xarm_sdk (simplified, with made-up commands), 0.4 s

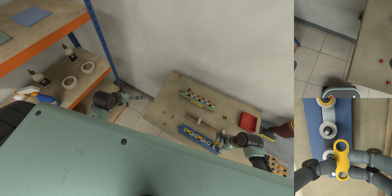R 307 -403 913, 2 6 -100, 97 -25 1, 13, tips 0 -17 129, 12 14 130, -12 14 130. L 394 203 1095, 60 -17 -78, -2 -98 20, 126, tips 0 75 145, 12 -74 147, -12 -74 147. Base. Camera 113 17 1687, 44 13 -89, 29 -96 0
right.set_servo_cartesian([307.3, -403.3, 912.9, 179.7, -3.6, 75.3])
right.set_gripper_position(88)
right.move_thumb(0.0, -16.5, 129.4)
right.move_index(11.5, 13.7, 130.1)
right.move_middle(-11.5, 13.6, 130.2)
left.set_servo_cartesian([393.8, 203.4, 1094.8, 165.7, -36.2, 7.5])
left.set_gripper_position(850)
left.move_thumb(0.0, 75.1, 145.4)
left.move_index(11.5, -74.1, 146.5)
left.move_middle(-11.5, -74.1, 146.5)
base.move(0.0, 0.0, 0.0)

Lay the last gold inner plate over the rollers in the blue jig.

right.set_servo_cartesian([292.2, -382.5, 910.3, 174.2, -1.8, 75.6])
right.set_gripper_position(0)
right.move_thumb(0.0, -11.2, 126.3)
right.move_index(11.5, 10.4, 129.0)
right.move_middle(-11.5, 9.1, 128.2)
left.set_servo_cartesian([392.3, 204.1, 1095.2, 165.6, -36.3, 7.5])
base.move(0.1, 0.0, 0.0)
